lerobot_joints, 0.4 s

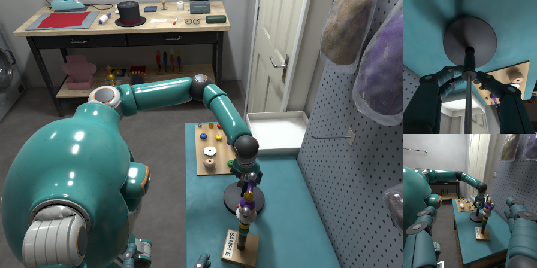R joints 15 45 61 127 -43 89 -120, 266 -306 411, 32 95 -7, 94 -31 13, 126, tips 0 -75 146, 12 74 147, -12 74 147. L joints 100 40 -81 92 -101 94 -134, 516 110 128, 14 28 -95, -89 45 1, 19, tips 0 19 145, 12 -17 146, -12 -17 146. Torso joints 457. Base. Camera 323 -564 934, 4 76 -65, 100 -6 -1
{"right_j1.pos": 15.2, "right_j2.pos": 45.3, "right_j3.pos": 61.3, "right_j4.pos": 126.7, "right_j5.pos": -42.8, "right_j6.pos": 89.4, "right_j7.pos": -120.2, "right_grip.pos": 100, "right_thumb_x.pos": 0.0, "right_thumb_y.pos": -74.9, "right_thumb_z.pos": 145.6, "right_index_x.pos": 11.5, "right_index_y.pos": 73.6, "right_index_z.pos": 146.7, "right_middle_x.pos": -11.5, "right_middle_y.pos": 73.6, "right_middle_z.pos": 146.7, "left_j1.pos": 100.0, "left_j2.pos": 40.4, "left_j3.pos": -81.4, "left_j4.pos": 91.6, "left_j5.pos": -101.0, "left_j6.pos": 94.5, "left_j7.pos": -134.4, "left_grip.pos": 15, "left_thumb_x.pos": 0.0, "left_thumb_y.pos": 19.2, "left_thumb_z.pos": 145.1, "left_index_x.pos": 11.5, "left_index_y.pos": -17.5, "left_index_z.pos": 145.8, "left_middle_x.pos": -11.5, "left_middle_y.pos": -16.9, "left_middle_z.pos": 145.9, "t1.pos": 457.0, "forward.pos": 0.0, "left.pos": 0.0, "turn_left.pos": 0.0}

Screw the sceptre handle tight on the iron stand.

{"right_j1.pos": 15.2, "right_j2.pos": 45.3, "right_j3.pos": 61.2, "right_j4.pos": 126.7, "right_j5.pos": -42.9, "right_j6.pos": 89.4, "right_j7.pos": -120.2, "right_grip.pos": 100, "right_thumb_x.pos": 0.0, "right_thumb_y.pos": -74.9, "right_thumb_z.pos": 145.6, "right_index_x.pos": 11.5, "right_index_y.pos": 73.6, "right_index_z.pos": 146.8, "right_middle_x.pos": -11.5, "right_middle_y.pos": 73.6, "right_middle_z.pos": 146.7, "left_j1.pos": 99.8, "left_j2.pos": 43.4, "left_j3.pos": -81.8, "left_j4.pos": 96.9, "left_j5.pos": -103.5, "left_j6.pos": 90.4, "left_j7.pos": -146.9, "left_grip.pos": 20, "left_thumb_x.pos": 0.0, "left_thumb_y.pos": 22.3, "left_thumb_z.pos": 145.5, "left_index_x.pos": 11.5, "left_index_y.pos": -21.0, "left_index_z.pos": 146.0, "left_middle_x.pos": -11.5, "left_middle_y.pos": -21.4, "left_middle_z.pos": 146.1, "t1.pos": 457.1, "forward.pos": -0.1, "left.pos": 0.0, "turn_left.pos": 0.0}
